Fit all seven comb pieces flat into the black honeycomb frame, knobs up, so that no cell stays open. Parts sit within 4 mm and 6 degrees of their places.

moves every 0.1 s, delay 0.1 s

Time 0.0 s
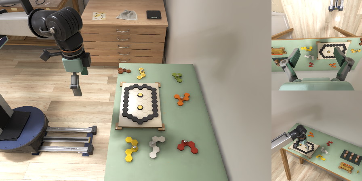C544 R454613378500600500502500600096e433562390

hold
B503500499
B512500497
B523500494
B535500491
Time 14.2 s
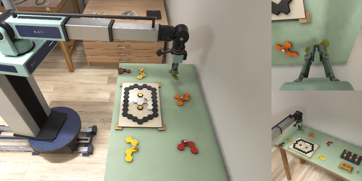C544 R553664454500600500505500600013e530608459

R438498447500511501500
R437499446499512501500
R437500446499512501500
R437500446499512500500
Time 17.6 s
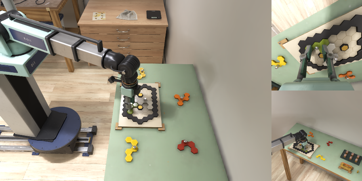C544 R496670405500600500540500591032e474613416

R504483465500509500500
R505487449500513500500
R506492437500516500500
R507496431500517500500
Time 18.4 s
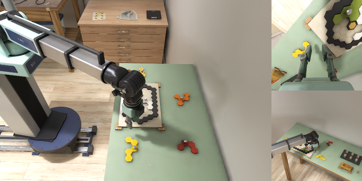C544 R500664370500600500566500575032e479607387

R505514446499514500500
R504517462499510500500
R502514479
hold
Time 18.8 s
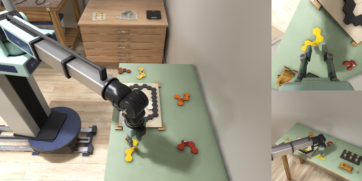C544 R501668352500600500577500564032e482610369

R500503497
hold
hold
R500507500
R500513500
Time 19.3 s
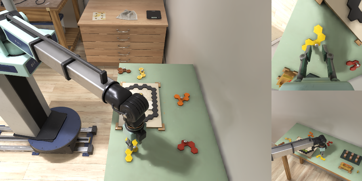C544 R501669351500600500578500563032e482612367

R500517500
R500516500
R500512500
R500509500
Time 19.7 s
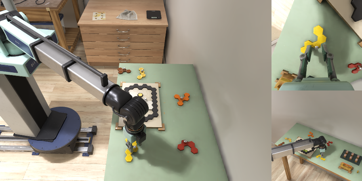C544 R501674351500600500578500563032e482616367

hold
hold
hold
R500500500500500500468
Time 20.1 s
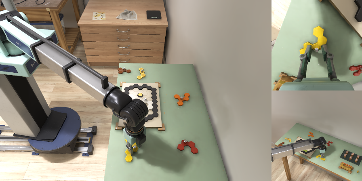C544 R501676351500600500578500563032e482618367

hold
hold
hold
hold
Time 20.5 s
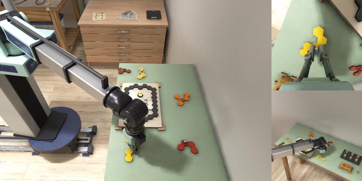C544 R501676351500600500578500563013e482618367

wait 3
R500490500
R500480502
R500470509500495500500
R500468520500487500500
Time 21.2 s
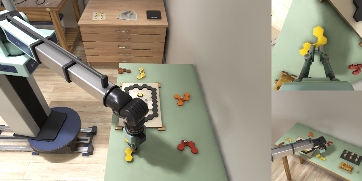C544 R502674351500600500578500563013e482616367

R501472538500474500500
R501478555500462500500
R501488569500452501500
R502494576500448501500
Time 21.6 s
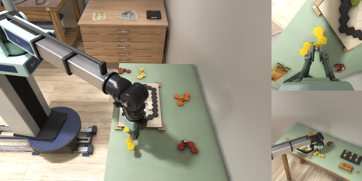C544 R502664361500600500560500580013e482608376

R502498578500446500500
R502499579501445500500
R501500579501445500500
R501500580501445500500
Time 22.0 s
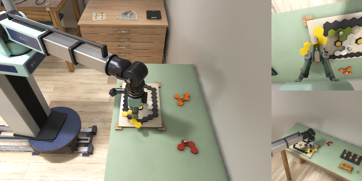C544 R502663386500600499504501600013e481606400

R501500580500445500500
R502500579500445500500
R502502577500446500500
R502505572501449500500
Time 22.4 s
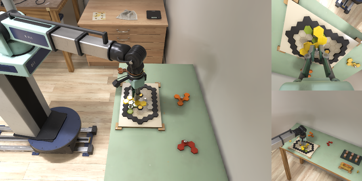C544 R503663413500600499445501583013e480606423

R501508558501459500500
R500510542501470500500
R500508524500483500500
hold
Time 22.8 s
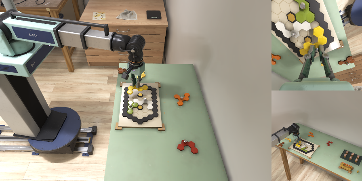C544 R503665434500600500411500546013e479608441

hold
hold
hold
R500507500
R500514500
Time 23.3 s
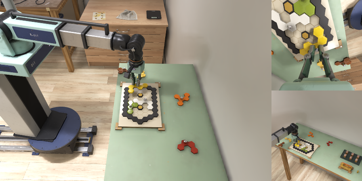C544 R503666436500600500408500540013e479609443

R500518500
R500517500
R500513500
R500509500
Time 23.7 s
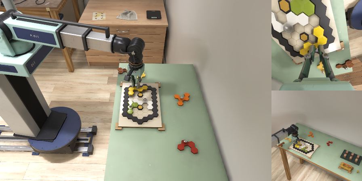C544 R503671436500600500408500540013e479613443

R500506500
hold
hold
R500501500500500500519
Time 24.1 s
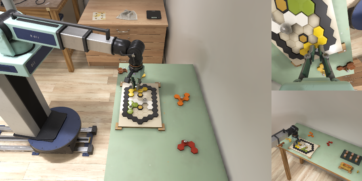C544 R503673436500600500408500540013e479615443

hold
hold
hold
R499498500
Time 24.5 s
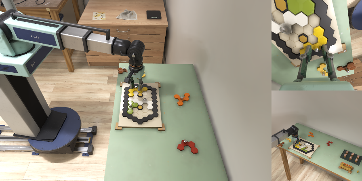C544 R503674436500600500408500540032e479616443

R500490500
R499481501
R497477508500502500500
R493479518500504500500
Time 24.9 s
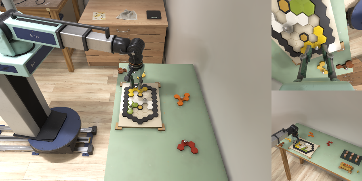C544 R503670436500600500408500540032e479613443

R486483536500508500500
R479487552501511500500
R474492565501514500500
R471496570500515500500
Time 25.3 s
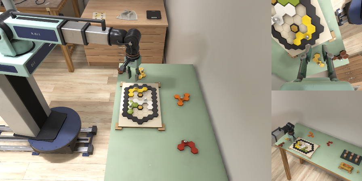C544 R498664449500600500412500548032e475608452

R471503571500515500500
R472508568500515500500
R478514555501512500500
R484517539501509500500
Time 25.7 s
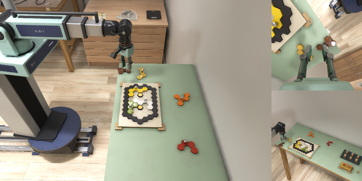C544 R489665472500600499422501563032e465608471

R491514522
hold
hold
hold
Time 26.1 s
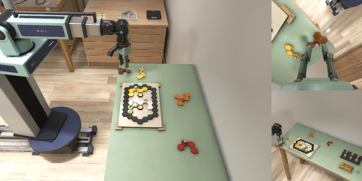C544 R485669479500600500426500567032e460612479

hold
R500507500
R500514501
R500518501
R500517501
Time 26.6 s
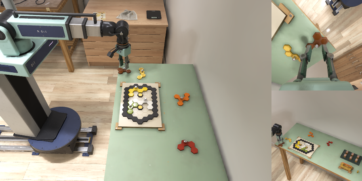C544 R485672479500600500426500567032e460613479

R499512500
R500508500
hold
hold
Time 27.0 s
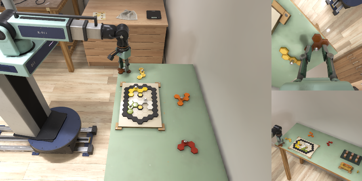C544 R485676480500600500426500567032e460617480

hold
R500500500500500500468
hold
hold
hold
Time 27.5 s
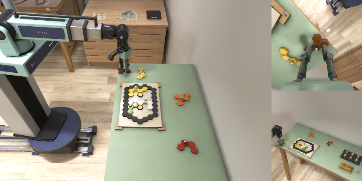C544 R485676480500600500426500567027e460618480

hold
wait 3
R499490500
R500480499500501500500
R505471492500505500500
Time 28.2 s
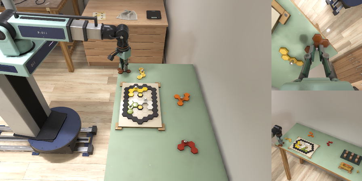C544 R485676480500600500426500567013e460617480

R512468482500512500500
R523472464500523501500
R534478449500534501500
R542487436500542500500
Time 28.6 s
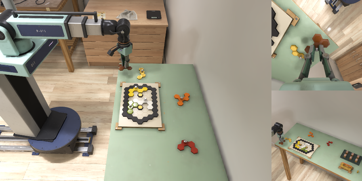C544 R488666475500600500434500575013e463609476

R546494430500546500500
R547498427499548500500
R547500426499548500500
R546503428499547500500
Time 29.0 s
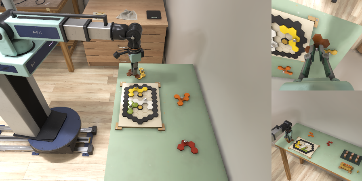C544 R503663453500600501478499598013e478606457

R543505432499545500500
R535508445499536500500
R525510461500526500500
R514508478500515499500
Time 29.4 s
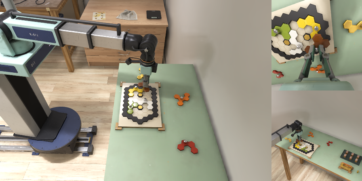C544 R517664430499600500529500596013e494607437

hold
hold
hold
hold
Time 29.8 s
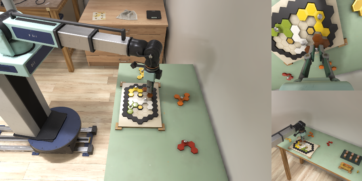C544 R521666425500600500541500591013e497609432

R500507500
R501514500
R501517500500501501500
R500516500
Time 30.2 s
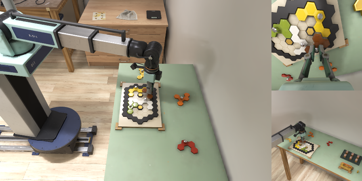C544 R521669425500600500541500591013e497611432

R500512500
R500509500
R500506500
hold
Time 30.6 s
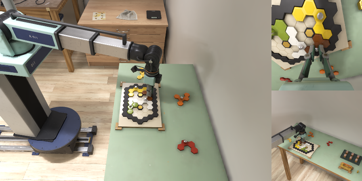C544 R521673425499600500542500591013e498615432

hold
hold
R500501500500500500519
hold
hold
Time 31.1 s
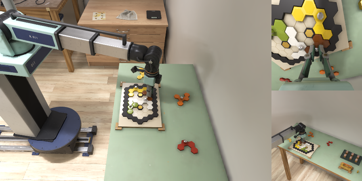C544 R521673425500600500542500591015e497615432

R500500500
hold
hold
R500494500
R500485500
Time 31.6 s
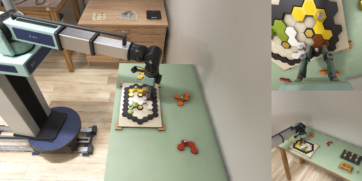C544 R521673425500600500542500591032e497616432

R504479500500497500500
R511478499500494500500
R526481497500486500500
R542485495500478500500
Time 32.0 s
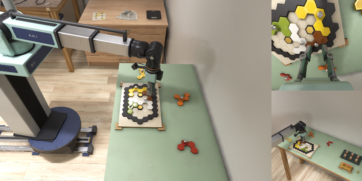C544 R523667425500600500538500592032e498611432

R557490493500470500500
R565495492500465500500
R568500491500463500500
R568505491500464500500
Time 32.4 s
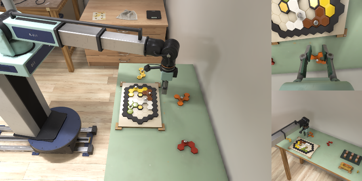C544 R541664423499600500505500600032e514607430

R559511492500468499500
R546517494500476499500
R528517497500484499500
R514511499
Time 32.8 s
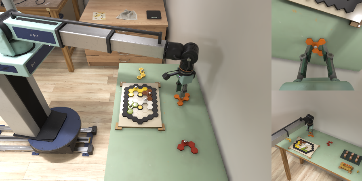C544 R560668420500600500471500596032e534610427

R505505500
hold
R500500500500500500500
hold
R500501500
R500506500
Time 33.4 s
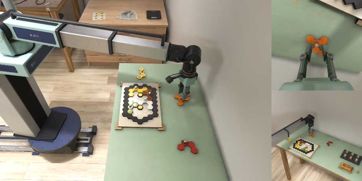C544 R562670420500600500467500594032e538612427

R500513500
R500516500
R500516500
R500513500
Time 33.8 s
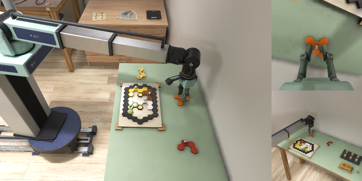C544 R562673420500600500467500594032e538615427

R500509500
hold
hold
R500500500500500500468
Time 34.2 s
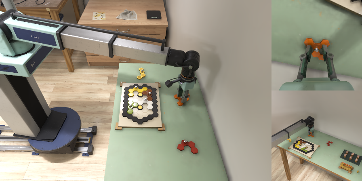C544 R562676420500600500467500594032e538618427

hold
hold
hold
hold
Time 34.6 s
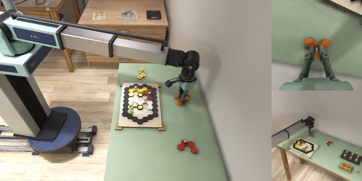C544 R562676420500600500467500594013e538618427

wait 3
R500490500
R498480500
R491471500500503500500
R480468500500507500500
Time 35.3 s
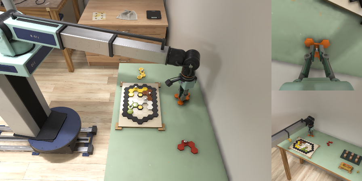C544 R562674420500600500467500594013e538616427

R462472501500514500500
R444478502500520500500
R430488503500525500500
R424494503500528500500
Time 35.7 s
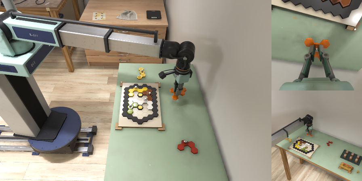C544 R552664420500600500479500598013e528608427

R421498503500529500500
R421499503500529501500
R422502503500528501500
R427504503500526501500
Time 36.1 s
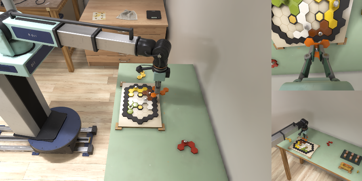C544 R526663421500600500511500599013e502606429

R441508503500521500500
R458510502500515500500
R477508501500509500500
hold
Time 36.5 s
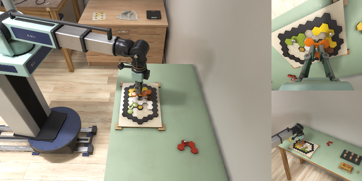C544 R505665422500600500537500593013e482608431

R497501500
hold
hold
R500508500
R500515500
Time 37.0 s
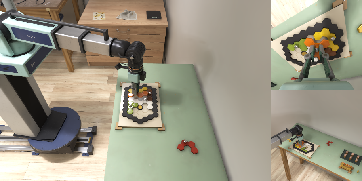C544 R503666422500600500540500592013e479609431

R500518500
R500516500
R500512500
R500509500
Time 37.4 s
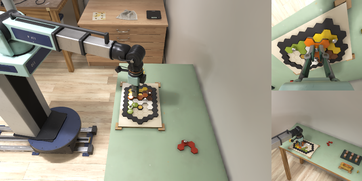C544 R502671422500600500540500592013e479613431

R500506500
hold
hold
hold
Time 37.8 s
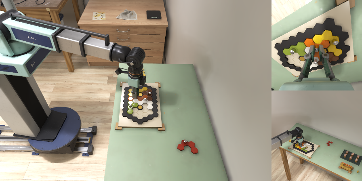C544 R503673422500600500540500592013e479615431

hold
R500501500500500500519
hold
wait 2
R500494500
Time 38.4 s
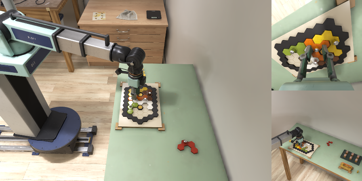C544 R503673422500600500540500592032e479616431

R500485500
R500479504500497500500
R502478511500492500500
R505481525500483500500
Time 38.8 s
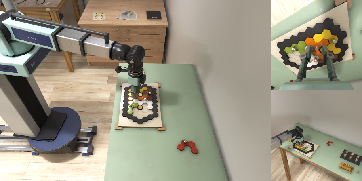C544 R502670422500600500539500592032e479612431

R508485542500472500500
R511490556500462500500
R513494565500456500500
R514497569500453500500
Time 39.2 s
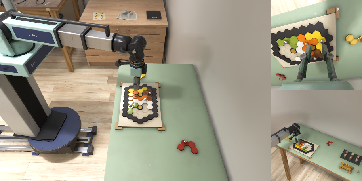C544 R505664434500600500514500599032e481608441

R514499570500452500500
R513502569501452500500
R513506567501454500500
R511511559501460500500
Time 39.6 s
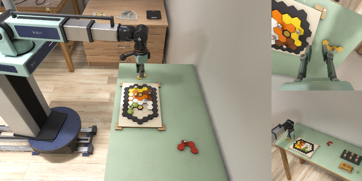C544 R509664456500600499461501592032e484607460

R509516546500469500500
R505516529500480500500
R503511514500489500500
hold
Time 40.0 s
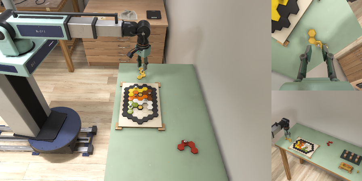C544 R512668473500600500428500570032e487611474

R500501501
hold
hold
hold
R500507500
